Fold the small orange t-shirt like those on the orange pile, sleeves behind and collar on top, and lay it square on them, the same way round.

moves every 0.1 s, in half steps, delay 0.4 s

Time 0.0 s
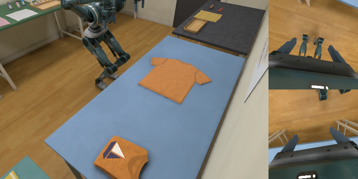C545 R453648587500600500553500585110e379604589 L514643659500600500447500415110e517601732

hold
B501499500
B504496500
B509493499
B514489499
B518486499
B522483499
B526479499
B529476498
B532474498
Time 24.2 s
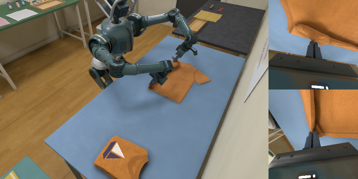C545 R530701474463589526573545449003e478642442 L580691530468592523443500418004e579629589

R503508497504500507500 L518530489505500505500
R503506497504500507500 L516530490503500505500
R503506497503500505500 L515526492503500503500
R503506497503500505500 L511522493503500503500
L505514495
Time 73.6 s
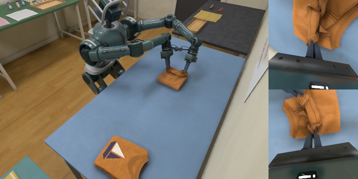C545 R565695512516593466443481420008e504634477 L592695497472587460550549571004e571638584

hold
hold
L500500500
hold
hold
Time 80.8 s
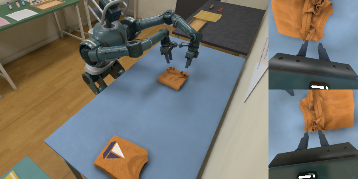C545 R568687522530594485443505418034e502632473 L598687505494600492557510582035e567626576

R474500463513500495500 L496498499500474502500
R475500465514498497495 L493498498500474502504
R475502467514498497500 L493498498501472504500
R478502469514498497500 L493500498501470504505
R481500472514500497500 L493500498501472504500
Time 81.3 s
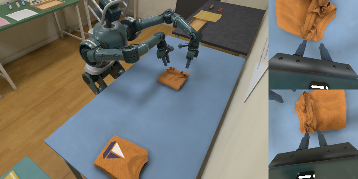C545 R561687513536593493443516419029e497631459 L597686505495600492539509591046e567625576

R483500473514500497496 L491500498500472502507
R485502473516498496500e465514457 L489500497500470502500
R488504470516496496497e465516461 L484500496501468504508
R496506466516496498500 L481500497501468506500
R501508465518496498500 L479502497501468506508
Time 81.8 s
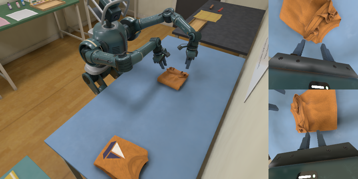C545 R556687505539592504445527421024e488634444 L596686504494599492516509598055e566623576

R507512463518496499500 L476504496499466504500
R509512463518496499496 L472504495499464504507
R512512466516496500500 L472504495500466506500
R513514468515496500500 L473506492500468506505
R514514472514496499500 L475506492500468506500
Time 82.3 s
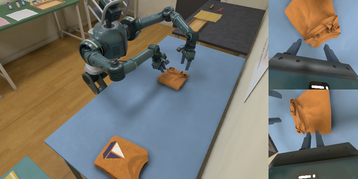C545 R554689496542588521448542426017e478640433 L590686503493599491483508598078e565621577

R511514479512496499500 L475506492501470506503
R510514483511496501500 L477506491501474506500
R512512489511496501500 L479508491501476504503e502504500
R512512489508496500500 L482510492501474504500
R510514489506496500500 L483512492501476504500
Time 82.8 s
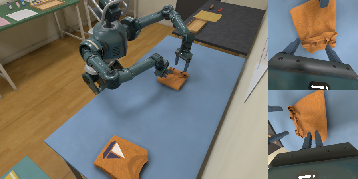C545 R557692487541584536451553431013e472649427 L583688501492599488452507588093e564619578

R508514492506496500500 L483512490501478504500
R509514494506496500500 L483514488501478504504
R509514494506498500500 L483516490501480504500
R506514492506498500500 L485518489501480504500
R505514495504496501500 L485520489501482504500
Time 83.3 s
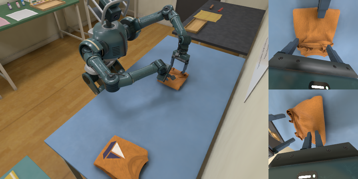C545 R560696484538581544453558433013e471655427 L578690499491599487433504574096e564618577

R505514495502498501500 L485518489500484502500
R503508497 L492512494500490502500
hold
L500500500
hold
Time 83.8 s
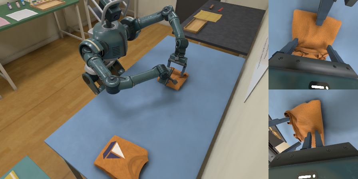C545 R562700482536579550455561435013e472659428 L573695496490599486420500560100e564618574

R500500500
hold
R500504500500498502500
R500508500
R500510500
R500512500
R500512500
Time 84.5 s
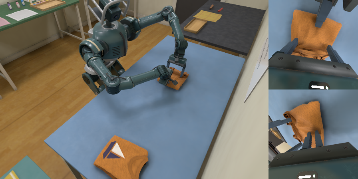C545 R562700482536579550455561435013e472659428 L573696495490599486418500558100e564619573

R500512500
R500512500
R500512500
R500512500
R500500500
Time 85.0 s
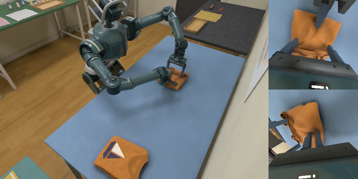C545 R562703482535579550455561435013e472661428 L573696495490599486418500558100e564619573

hold
hold
hold
hold
hold
